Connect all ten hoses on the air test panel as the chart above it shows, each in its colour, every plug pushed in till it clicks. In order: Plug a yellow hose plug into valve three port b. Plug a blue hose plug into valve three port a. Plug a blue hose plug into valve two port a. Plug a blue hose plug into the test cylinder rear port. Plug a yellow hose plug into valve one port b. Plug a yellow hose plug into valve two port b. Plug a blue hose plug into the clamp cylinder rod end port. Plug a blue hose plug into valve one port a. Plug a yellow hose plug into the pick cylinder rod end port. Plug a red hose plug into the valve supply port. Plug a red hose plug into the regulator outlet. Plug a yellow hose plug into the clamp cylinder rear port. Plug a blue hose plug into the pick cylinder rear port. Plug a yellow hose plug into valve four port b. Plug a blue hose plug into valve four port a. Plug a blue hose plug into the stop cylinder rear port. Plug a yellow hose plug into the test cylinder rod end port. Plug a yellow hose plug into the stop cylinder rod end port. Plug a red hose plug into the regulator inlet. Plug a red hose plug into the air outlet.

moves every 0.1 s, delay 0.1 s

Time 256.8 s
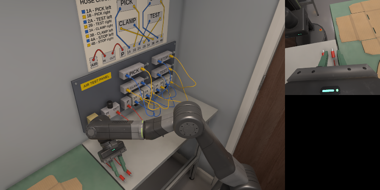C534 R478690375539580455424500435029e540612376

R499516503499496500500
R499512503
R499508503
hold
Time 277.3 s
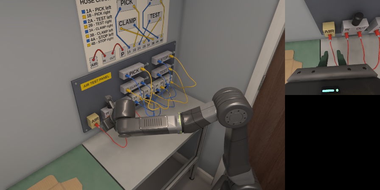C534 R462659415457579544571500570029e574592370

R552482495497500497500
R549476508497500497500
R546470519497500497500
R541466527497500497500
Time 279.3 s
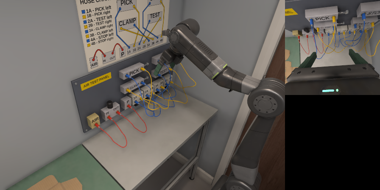C534 R526606458469590530571501570110e600587375

hold
hold
hold
hold
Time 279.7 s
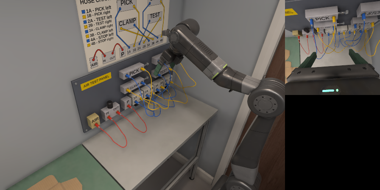C534 R526606458469590530571501570110e600587375

hold
hold
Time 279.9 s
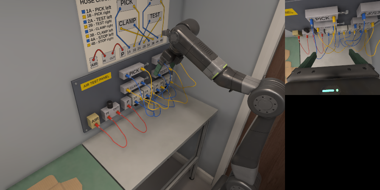C534 R526606458469590530571501570110e600587375

hold
hold
hold
hold
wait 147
done
